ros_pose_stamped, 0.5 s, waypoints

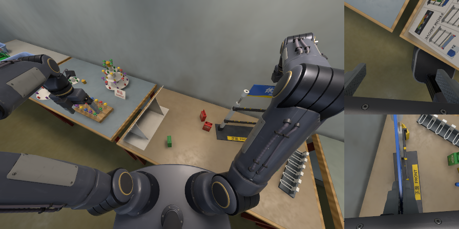R 470 -532 439, -5 -42 -91, -99 11 0, 4. L 371 411 401, 0 0 -100, 0 -100 0, 110. Base. Head 0 54. Camera 45 0 831, 58 0 -81, 0 -100 0
right_pose: {position: {x: 0.4702, y: -0.5325, z: 0.4387}, orientation: {x: 0.653, y: -0.726, z: 0.143, w: 0.162}}
right_gripper: {position: 0.0035}
left_pose: {position: {x: 0.3706, y: 0.4112, z: 0.4014}, orientation: {x: 1.000, y: 0.000, z: -0.001, w: 0.000}}
left_gripper: {position: 0.1100}
base: {forward: 0.0000, left: 0.0000, turn_left: 0.000}
head: {pan: 0.002, tilt: 0.950}

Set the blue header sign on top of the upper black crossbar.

right_pose: {position: {x: 0.4704, y: -0.5322, z: 0.4167}, orientation: {x: 0.651, y: -0.726, z: 0.149, w: 0.162}}
right_gripper: {position: 0.0000}
left_pose: {position: {x: 0.3708, y: 0.4111, z: 0.4014}, orientation: {x: 1.000, y: 0.000, z: -0.001, w: 0.001}}
base: {forward: 0.0000, left: -0.0001, turn_left: 0.000}
head: {pan: 0.003, tilt: 0.950}
